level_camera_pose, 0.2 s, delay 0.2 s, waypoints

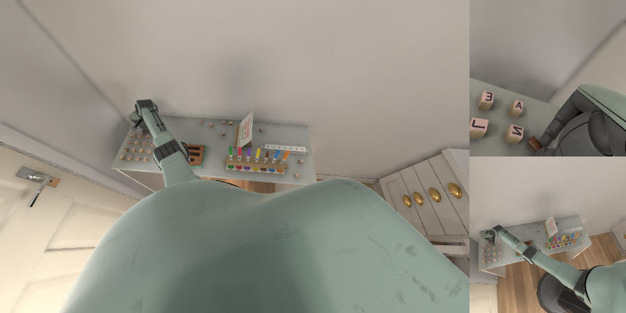R -538 749 588, -7 100 4, -85 -8 51, 0, tips 19 44 149, 22 68 150, 8 52 89, -13 48 79. Base. Head -33 62. Camera 775, 0 88 47, 100 0 0
R365687397493600504415492551000t500500500i500500500m500500500r500500500 B500500500 E500500

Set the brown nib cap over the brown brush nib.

R372688402493600504415492551000m500500499 E502500
